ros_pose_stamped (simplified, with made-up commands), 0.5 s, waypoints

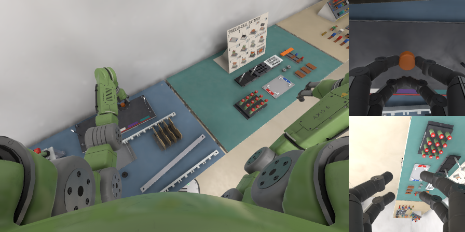R 395 -521 383, 35 -36 -86, 71 71 0, 40, tips 18 -28 147, 18 28 147, -18 28 147, -18 -28 147. L 552 312 88, 0 0 -100, 50 -87 0, 18, tips 18 17 146, 18 -17 146, -18 -4 145, -18 5 145. Base. Head 0 62. Camera 98 0 816, 47 0 -88, 0 -100 0
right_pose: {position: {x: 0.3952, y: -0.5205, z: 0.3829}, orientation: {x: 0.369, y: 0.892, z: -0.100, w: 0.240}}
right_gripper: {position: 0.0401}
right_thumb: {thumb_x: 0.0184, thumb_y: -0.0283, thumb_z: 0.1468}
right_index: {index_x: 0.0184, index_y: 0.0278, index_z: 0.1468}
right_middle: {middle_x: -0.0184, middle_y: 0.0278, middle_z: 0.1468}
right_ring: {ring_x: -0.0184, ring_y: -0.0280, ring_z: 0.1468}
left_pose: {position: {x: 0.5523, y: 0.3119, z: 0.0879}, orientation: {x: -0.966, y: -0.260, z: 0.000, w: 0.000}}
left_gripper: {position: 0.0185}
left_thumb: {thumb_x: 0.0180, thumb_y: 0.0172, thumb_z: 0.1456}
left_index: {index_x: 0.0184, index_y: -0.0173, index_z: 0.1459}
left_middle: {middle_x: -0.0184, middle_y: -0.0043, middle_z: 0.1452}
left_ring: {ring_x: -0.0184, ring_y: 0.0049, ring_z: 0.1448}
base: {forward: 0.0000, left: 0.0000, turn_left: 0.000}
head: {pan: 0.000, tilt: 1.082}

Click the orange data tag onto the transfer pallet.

right_pose: {position: {x: 0.3953, y: -0.5212, z: 0.3826}, orientation: {x: 0.369, y: 0.892, z: -0.100, w: 0.240}}
right_gripper: {position: 0.0413}
right_index: {index_x: 0.0184, index_y: 0.0281, index_z: 0.1469}
right_middle: {middle_x: -0.0184, middle_y: 0.0281, middle_z: 0.1469}
right_ring: {ring_x: -0.0184, ring_y: -0.0281, ring_z: 0.1469}
left_pose: {position: {x: 0.5664, y: 0.2009, z: 0.1396}, orientation: {x: -0.857, y: -0.515, z: -0.001, w: 0.001}}
left_gripper: {position: 0.0046}
left_thumb: {thumb_x: 0.0181, thumb_y: -0.0123, thumb_z: 0.1292}
left_index: {index_x: 0.0184, index_y: 0.0237, index_z: 0.1210}
left_middle: {middle_x: -0.0184, middle_y: 0.0334, middle_z: 0.1155}
left_ring: {ring_x: -0.0184, ring_y: -0.0318, ring_z: 0.1163}
head: {pan: 0.003, tilt: 1.081}
